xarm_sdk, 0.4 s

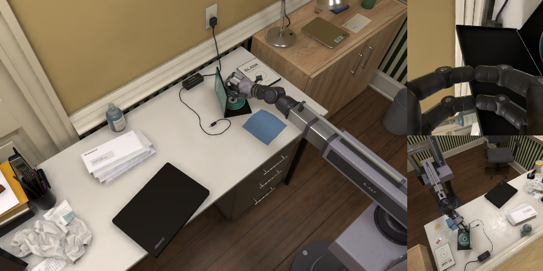R 900 34 147, 92 19 -35, -33 -13 -94, 0, tips 18 -7 130, 18 6 130, -18 7 130, -18 -7 129. Camera 148 794 1266, 44 -37 -82, -64 -77 0
arm.set_servo_cartesian([899.5, 33.9, 147.3, -110.3, -3.5, -77.2])
arm.set_gripper_position(0)
arm.move_thumb(18.4, -7.1, 129.8)
arm.move_index(18.4, 6.4, 129.7)
arm.move_middle(-18.4, 7.1, 130.4)
arm.move_ring(-18.4, -7.4, 129.4)

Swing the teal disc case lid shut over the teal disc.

arm.set_servo_cartesian([888.5, 16.0, 145.6, -112.0, -19.0, -78.7])
arm.move_thumb(18.4, -6.2, 129.6)
arm.move_index(18.4, 6.4, 128.7)
arm.move_middle(-18.4, 6.0, 128.9)
arm.move_ring(-18.4, -6.2, 129.9)
